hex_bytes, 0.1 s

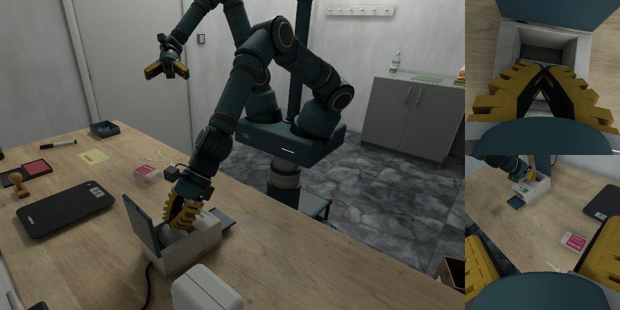R -221 197 949, 6 36 -93, -100 0 -7, 87. L -131 422 487, -45 78 -43, -69 0 73, 0. Camera 511, 0 46 89, 100 0 0

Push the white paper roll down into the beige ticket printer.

80080080080080080000A8DD7FC7718048C27F8FEB
